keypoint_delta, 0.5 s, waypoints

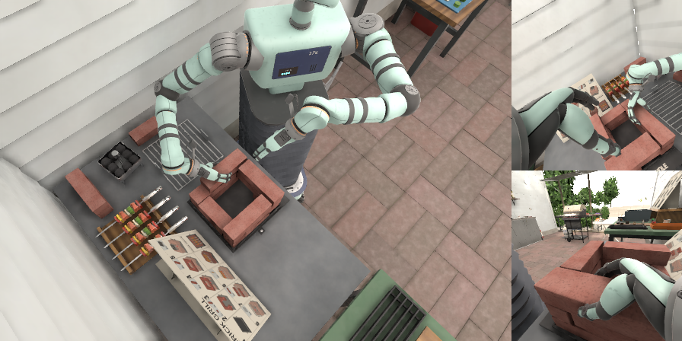R -57 1154 537, 54 67 52, 69 0 -72, 51, tips 12 8 105, 19 71 105, 5 71 105. L 85 889 490, -21 95 23, 72 -1 69, 73, tips 12 3 104, 20 -82 106, 5 -82 106. Base. Camera 1295, 5 91 42, 100 -6 0

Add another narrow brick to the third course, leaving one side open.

R499504500511501489491501510t502511499i500495500m500495499 L502500501500501502494498495t500500500i500500500m500500500
